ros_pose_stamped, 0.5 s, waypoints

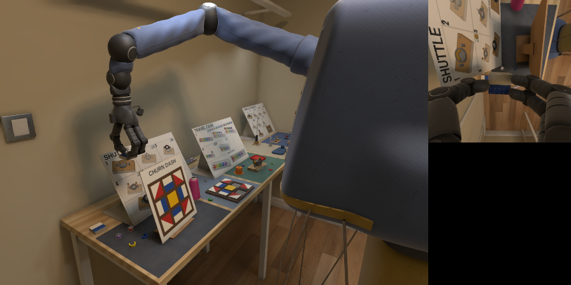R 711 151 288, -1 -1 -100, -99 12 1, 37, tips 0 -30 159, 15 29 160, -15 29 160. Base. Camera 39 738 579, 46 -84 -29, -88 -48 0
pose: {position: {x: 0.7111, y: 0.1506, z: 0.2880}, orientation: {x: 0.662, y: -0.750, z: 0.002, w: 0.006}}
gripper: {position: 0.0367}
thumb: {thumb_x: 0.0000, thumb_y: -0.0301, thumb_z: 0.1589}
index: {index_x: 0.0152, index_y: 0.0291, index_z: 0.1603}
middle: {middle_x: -0.0152, middle_y: 0.0291, middle_z: 0.1604}
base: {forward: 0.0000, left: 0.0000, turn_left: 0.000}

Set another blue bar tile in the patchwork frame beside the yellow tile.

pose: {position: {x: 0.6119, y: 0.0029, z: 0.3026}, orientation: {x: 0.458, y: -0.889, z: 0.000, w: 0.008}}
gripper: {position: 0.0219}
thumb: {thumb_x: 0.0000, thumb_y: -0.0265, thumb_z: 0.1577}
index: {index_x: 0.0152, index_y: 0.0261, index_z: 0.1592}
middle: {middle_x: -0.0152, middle_y: 0.0263, middle_z: 0.1593}
